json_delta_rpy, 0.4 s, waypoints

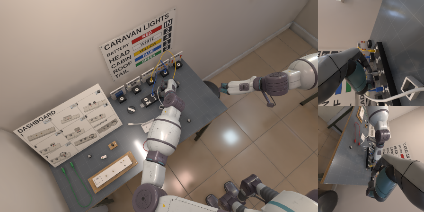R 607 -125 989, 52 -24 -82, 42 91 0, 8, tips 24 38 133, 26 79 135, 9 55 93. L 855 150 862, 67 34 -66, -47 88 -2, 0, tips 24 -43 134, 27 -67 137, 9 -56 78. Base. Camera 366 461 1911, 34 -22 -92, -53 -85 0

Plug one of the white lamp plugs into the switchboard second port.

{"right": {"position": {"x": 0.1, "y": 0.0, "z": 0.0}, "thumb": {"thumb_x": 0.1, "thumb_y": 0.0, "thumb_z": 0.0}, "index": {"index_x": -0.1, "index_y": 0.5, "index_z": 0.0}, "middle": {"middle_x": 0.0, "middle_y": 0.0, "middle_z": 0.1}}, "left": {"position": {"x": -0.2, "y": -0.1, "z": -7.0}, "rotation": {"roll": 0.1, "pitch": -0.1, "yaw": 0.0}, "thumb": {"thumb_x": 1.9, "thumb_y": -14.1, "thumb_z": -6.5}, "index": {"index_x": 3.1, "index_y": 12.9, "index_z": -7.5}, "middle": {"middle_x": 0.0, "middle_y": 0.0, "middle_z": -0.1}}, "base": {"forward": 0.1, "left": 0.0, "turn_left": 0.0}}
